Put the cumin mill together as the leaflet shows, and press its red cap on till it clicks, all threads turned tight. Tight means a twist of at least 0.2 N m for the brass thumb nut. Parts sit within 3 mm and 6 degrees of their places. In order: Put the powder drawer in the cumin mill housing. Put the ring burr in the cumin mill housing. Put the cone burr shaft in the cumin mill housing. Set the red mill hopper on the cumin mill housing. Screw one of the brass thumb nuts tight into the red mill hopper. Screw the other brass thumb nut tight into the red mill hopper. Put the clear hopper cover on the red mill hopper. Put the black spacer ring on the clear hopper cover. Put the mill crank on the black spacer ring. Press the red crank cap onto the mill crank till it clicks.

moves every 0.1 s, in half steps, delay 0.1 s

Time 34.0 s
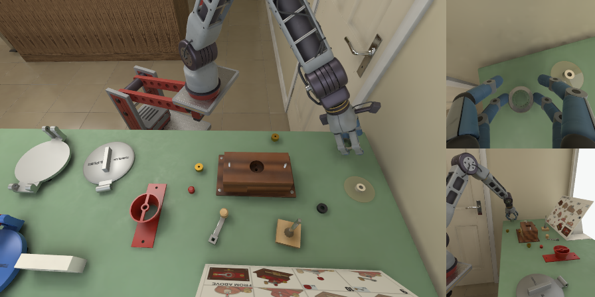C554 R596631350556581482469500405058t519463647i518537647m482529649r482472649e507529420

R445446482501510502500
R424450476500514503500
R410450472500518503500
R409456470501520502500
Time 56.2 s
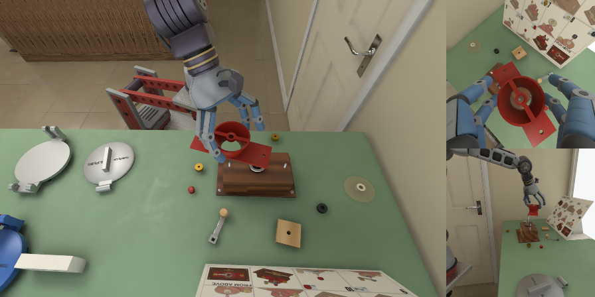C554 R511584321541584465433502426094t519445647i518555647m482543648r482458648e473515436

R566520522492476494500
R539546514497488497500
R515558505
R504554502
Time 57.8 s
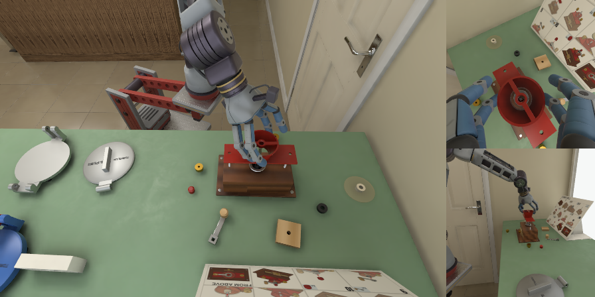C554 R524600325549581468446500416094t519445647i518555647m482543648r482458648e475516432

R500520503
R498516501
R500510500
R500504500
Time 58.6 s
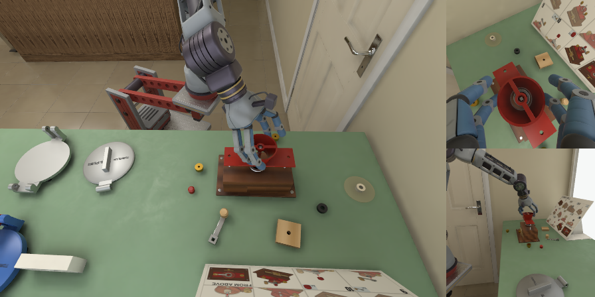C554 R524604326549581468446500416094t519445647i518555647m482543648r482458648e476517431

R500536500
R498522501
R498520501
R500518500
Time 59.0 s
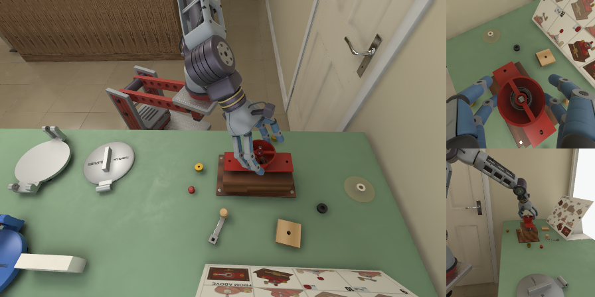C554 R524611326549581468446500416094t519445647i518555647m482543648r482458648e476518429

R500520500
R500520500
R500514500
hold
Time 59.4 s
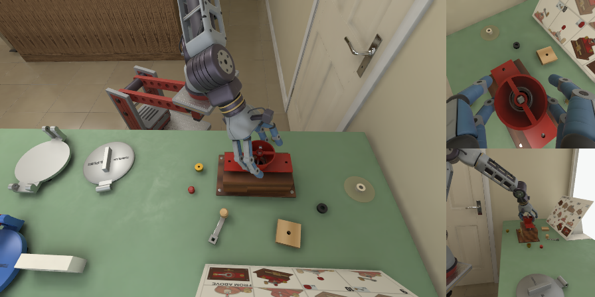C554 R524615326549581468445500416094t519445647i518555647m482537648r482463648e476518427

hold
Rm500491499
Rt500497501i500503501m500497501r500503501
Rt500491501i500509501m500512503r500488503
Rt500485500i500515500m500526501r500472501
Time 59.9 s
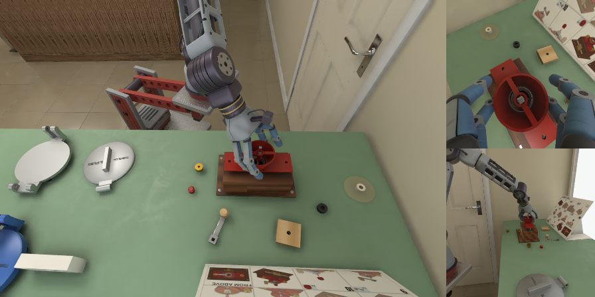C554 R524615326549581468445500416102t519441648i518559648m482540649r482461649e476518427

Rt500487499i500515499m500534497r500466497
Rt500492499m500525496r500475496
Rt500494499
hold
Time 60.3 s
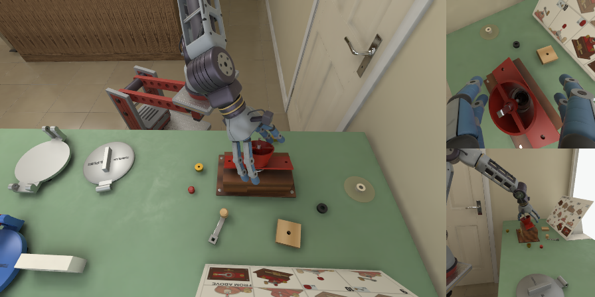C554 R524615326549581468445500416126t519427647i518574647m482572647r482427647e476518427

Rt500499500
R501500502497498500500t500507501i500498500m500498500r500501500
R501500504493496501500t500512500i500495500m500495500r500505500
R499498508487492503500t500512500i500492500m500492500r500508500
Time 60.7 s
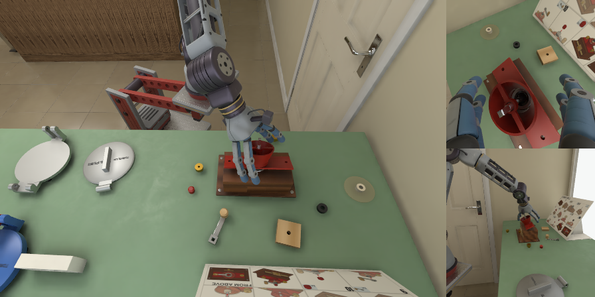C554 R524615326549581467447498415124t519432647i518571647m482571647r482429647e476518428

R500494513480488504500t500509500i500490500m500490500r500510500
R500494516475484505500t500507500i500490500m500490500r500510500
R502494517473482505500t500505500i500490500m500491500r500510500
R500494516473482505500t500504500i500496500m500496500r500503500
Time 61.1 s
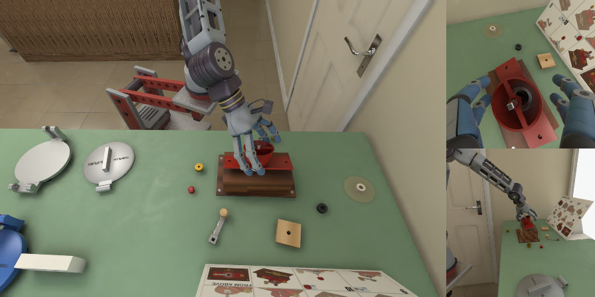C554 R524614329550576459456481412100t519443647i518559647m482558647r482441647e476516433

R500494516473482505500t500500499i500496500m500497500r500503500
R500494513475484505500
R501496510480488504500t500501500
R501496507486490502500t500505501i500490501m500490501r500509501
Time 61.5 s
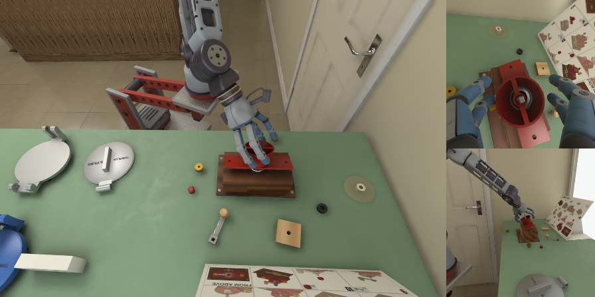C554 R524613331552570452467464413096t519443646i518555647m482556647r482444647e475515438

Rt500500501i500499500m500499500r500499500
R500500503t500502500i500497500m500497500r500502500
Rt500499499i500504499m500504499r500497499
hold
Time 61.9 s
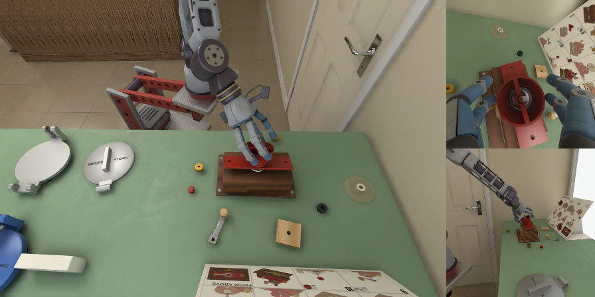C554 R524612332554569451469462413090t519446647i518552647m482552647r482447647e474515439

Rt500499500
hold
Ri500501500
hold
Rm500491500r500509500
Rm500484501r500516501
Rm500484500r500516500
